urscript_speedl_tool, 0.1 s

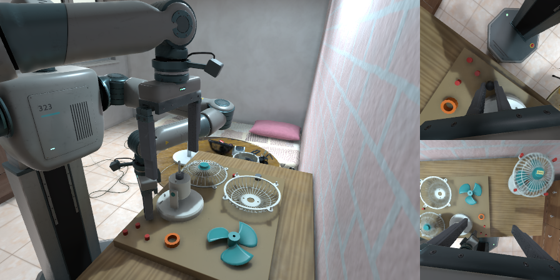R -68 248 451, 0 100 0, -52 0 -85, 128. L -190 562 633, -1 100 0, -41 -1 91, 24. Base. Camera 611, 1 41 91, 100 -3 0

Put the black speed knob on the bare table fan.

speedl(in_tool([0.000, 0.000, 0.000, 0.00, 0.00, 0.00]), a=5) # right
rq_move(0) # right
speedl(in_tool([-0.041, 0.033, -0.141, -0.02, 0.08, 0.26]), a=5) # left
rq_move(255) # left
set_base([0.000, 0.000, 0.00])
